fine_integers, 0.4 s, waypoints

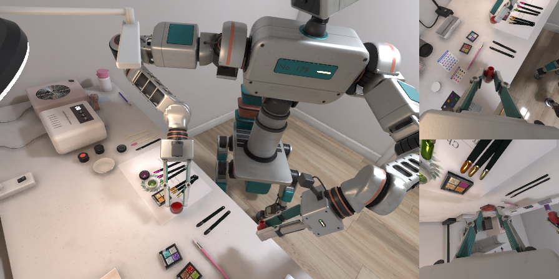R 575 -383 69, 78 13 -61, -17 99 0, 39. L 652 -136 107, 1 -62 -78, -88 36 -30, 28. Camera 923 -325 633, -75 3 -66, -7 99 11
57473,-38331,6889,-1838,22232,946,3878,65208,-13629,10740,13948,-23039,8118,2810

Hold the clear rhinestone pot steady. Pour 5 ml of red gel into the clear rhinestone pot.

52703,-49748,6944,57,22281,-72,3293,64489,-14415,9570,15032,-18871,8488,2246
